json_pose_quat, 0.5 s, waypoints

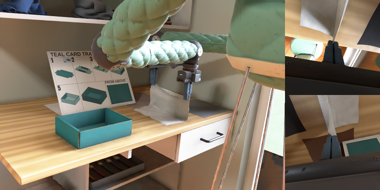R 763 -422 939, 0 0 -100, 13 99 0, 1. L 543 -395 912, -1 0 -100, -14 -99 0, 2. Base. Camera -83 670 1221, 62 -74 -25, -75 -65 7
{"right": {"position": [0.763, -0.422, 0.939], "rotation": [0.001, 0.068, 0.998, 0.001], "gripper": 0.001}, "left": {"position": [0.543, -0.395, 0.912], "rotation": [0.001, -0.998, 0.068, 0.003], "gripper": 0.002}, "base": [0.000, 0.000, 0.000]}

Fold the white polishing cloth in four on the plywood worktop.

{"right": {"position": [0.768, -0.401, 0.907], "rotation": [0.003, 0.072, 0.997, 0.000], "gripper": 0.000}, "left": {"position": [0.547, -0.378, 0.885], "rotation": [0.000, -0.997, 0.074, 0.001], "gripper": 0.000}}
